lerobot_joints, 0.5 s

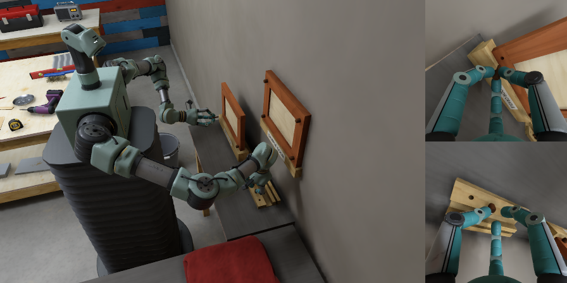R joints 68 26 -75 68 111 -95 -33, 586 -141 860, -3 24 -97, -15 96 25, 20, tips 0 -18 146, 15 8 147, -16 9 147. L joints 52 63 -117 122 -13 -97 -24, 456 356 868, 95 14 -28, 27 8 96, 9, tips 0 13 146, 10 -5 146, -11 -6 146. Torso joints 415. Base. Camera 366 -965 1841, 5 76 -65, 99 -11 -5
{"right_j1.pos": 67.7, "right_j2.pos": 26.4, "right_j3.pos": -75.0, "right_j4.pos": 67.6, "right_j5.pos": 110.6, "right_j6.pos": -94.8, "right_j7.pos": -32.7, "right_grip.pos": 14, "right_thumb_x.pos": 0.0, "right_thumb_y.pos": -18.2, "right_thumb_z.pos": 146.4, "right_index_x.pos": 15.2, "right_index_y.pos": 8.5, "right_index_z.pos": 146.6, "right_middle_x.pos": -15.9, "right_middle_y.pos": 9.2, "right_middle_z.pos": 146.8, "left_j1.pos": 52.2, "left_j2.pos": 63.3, "left_j3.pos": -116.5, "left_j4.pos": 121.7, "left_j5.pos": -12.9, "left_j6.pos": -97.3, "left_j7.pos": -24.2, "left_grip.pos": 6, "left_thumb_x.pos": 0.0, "left_thumb_y.pos": 12.9, "left_thumb_z.pos": 145.8, "left_index_x.pos": 10.2, "left_index_y.pos": -5.4, "left_index_z.pos": 146.2, "left_middle_x.pos": -11.4, "left_middle_y.pos": -6.1, "left_middle_z.pos": 145.7, "t1.pos": 415.3, "forward.pos": 0.0, "left.pos": 0.0, "turn_left.pos": 0.0}

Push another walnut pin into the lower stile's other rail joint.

{"right_j1.pos": 67.7, "right_j2.pos": 26.4, "right_j3.pos": -75.0, "right_j4.pos": 67.8, "right_j5.pos": 110.6, "right_j6.pos": -94.7, "right_j7.pos": -32.7, "right_grip.pos": 14, "right_thumb_x.pos": 0.0, "right_thumb_y.pos": -18.2, "right_thumb_z.pos": 146.4, "right_index_x.pos": 15.0, "right_index_y.pos": 8.8, "right_index_z.pos": 146.5, "right_middle_x.pos": -15.6, "right_middle_y.pos": 9.5, "right_middle_z.pos": 146.4, "left_j1.pos": 54.3, "left_j2.pos": 63.0, "left_j3.pos": -116.8, "left_j4.pos": 119.0, "left_j5.pos": -13.8, "left_j6.pos": -93.8, "left_j7.pos": -26.2, "left_grip.pos": 0, "left_thumb_x.pos": 0.0, "left_thumb_y.pos": 4.0, "left_thumb_z.pos": 141.1, "left_index_x.pos": -0.8, "left_index_y.pos": 1.3, "left_index_z.pos": 139.3, "left_middle_x.pos": -0.4, "left_middle_y.pos": -0.1, "left_middle_z.pos": 139.3, "t1.pos": 415.3, "forward.pos": 0.0, "left.pos": -0.1, "turn_left.pos": 0.0}
